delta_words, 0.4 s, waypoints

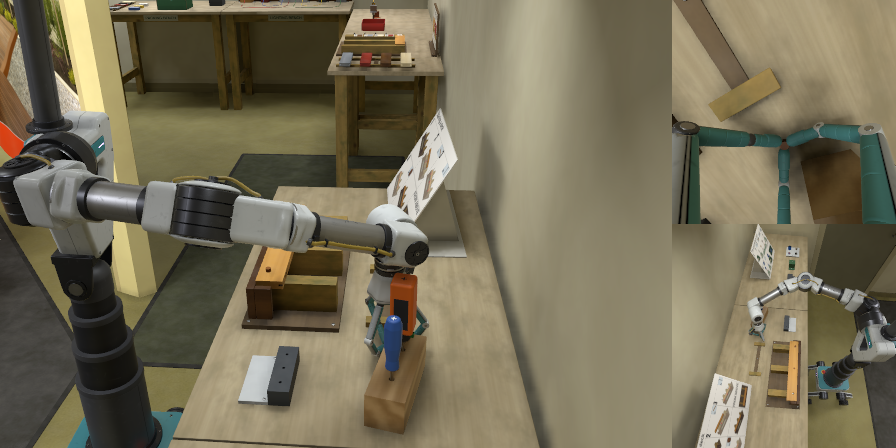R 93 835 1047, 0 100 0, 44 0 -90, 8, tips 0 -10 167, 9 5 168, -10 5 168. Base. Camera 815, -1 45 89, 100 2 0

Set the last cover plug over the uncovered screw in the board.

R left 1 up 16 away 2 close 8t500502498i497498498m503498498 B500500500
